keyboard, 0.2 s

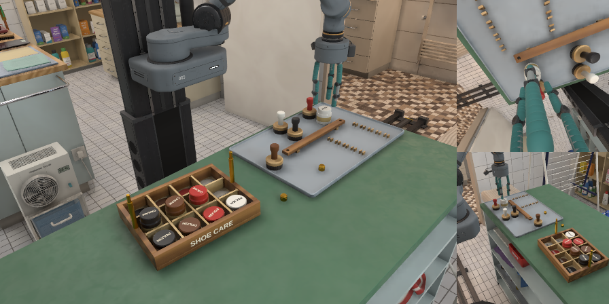R 301 508 1123, -1 100 1, -45 0 -89, 54. Base. Camera 602, -3 53 85, 100 5 0

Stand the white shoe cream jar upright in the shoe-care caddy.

> f2 w1
